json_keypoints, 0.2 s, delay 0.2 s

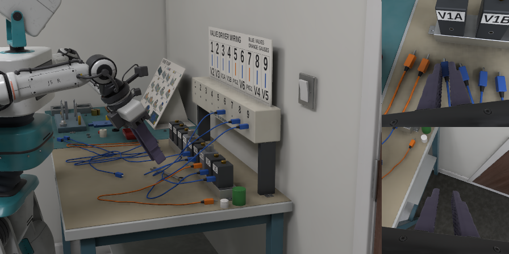R 512 -372 220, 44 25 -86, 49 -87 0, 23. L 420 450 34, 53 36 -77, 56 -83 0, 13. Base. Camera 635 -1699 626, -3 97 -24, 100 2 -2
{"right": {"points": [459.8, -401.3, 324.2, 502.0, -353.1, 220.4, 522.9, -390.6, 220.5]}, "left": {"points": [356.7, 407.0, 126.6, 429.4, 436.5, 34.3, 410.9, 463.7, 34.3]}, "base": [0.0, 0.0, 0.000]}

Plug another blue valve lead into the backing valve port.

{"right": {"points": [459.2, -401.6, 324.3, 501.5, -353.5, 220.5, 522.4, -390.9, 220.6]}, "left": {"points": [375.9, 369.5, 180.7, 450.5, 393.5, 89.3, 442.0, 411.6, 89.3]}}
